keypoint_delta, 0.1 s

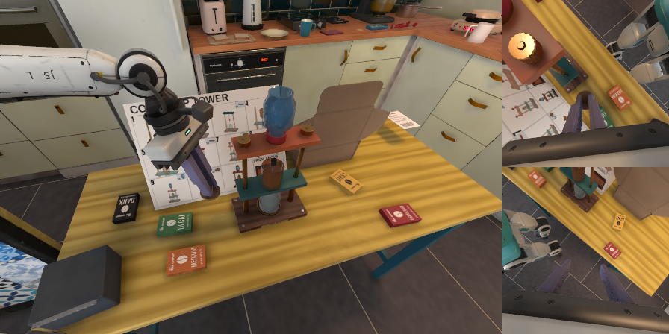R 371 229 142, -15 98 14, 68 0 73, 72. L -98 370 293, 25 97 -7, -29 1 -96, 14. Base. Head 8 46. Camera 522, 0 72 69, 100 0 0

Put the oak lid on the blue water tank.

R500500500 L506450501503501504498501496 E500500
